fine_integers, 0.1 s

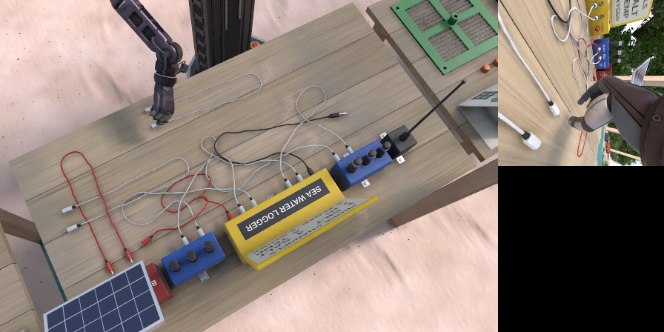R 175 -555 64, -22 -57 -79, 93 -36 0, 15, tips 12 20 104, 13 59 105, 6 36 62, -9 34 55, -18 32 50. Base. Camera 707 -779 1231, -18 26 -95, 70 71 6
17460,-55510,6424,22030,15051,-7485,1529,1243,1987,10433,1257,5910,10529,561,3642,6181,-852,3414,5509,-1806,3240,5031,0,0,0

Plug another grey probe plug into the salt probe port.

17455,-55589,6107,22057,15026,-7540,1512,1259,1993,10431,1249,5857,10537,555,3656,6112,-865,3422,5468,-1784,3234,5035,1,9,1
